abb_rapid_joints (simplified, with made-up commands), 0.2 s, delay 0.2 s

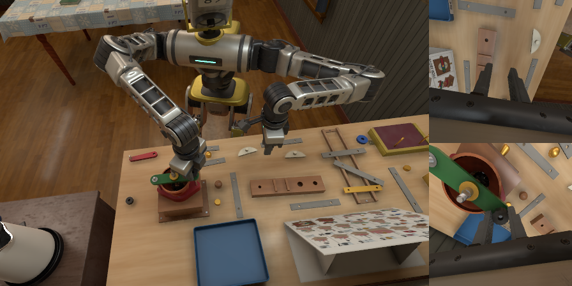R joints 119 -3 -120 69 -50 75 165, 476 42 203, 0 0 -100, -96 29 0, 26. L joints 104 65 -86 123 -76 101 -17, 350 251 222, 0 0 -100, -97 -23 0, 29. Torso joints 384. Base. Camera 776 206 827, -55 -16 -82, -22 97 -4
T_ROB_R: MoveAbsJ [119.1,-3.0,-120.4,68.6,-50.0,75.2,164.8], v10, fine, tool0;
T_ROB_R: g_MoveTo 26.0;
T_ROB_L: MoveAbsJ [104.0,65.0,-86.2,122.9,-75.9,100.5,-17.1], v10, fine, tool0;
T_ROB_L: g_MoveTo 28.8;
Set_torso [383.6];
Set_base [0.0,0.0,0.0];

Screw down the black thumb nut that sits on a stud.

T_ROB_R: MoveAbsJ [119.1,-3.0,-120.4,68.5,-49.9,75.3,165.2], v10, fine, tool0;
T_ROB_R: g_MoveTo 41.0;
Set_base [-0.1,0.1,0.0];
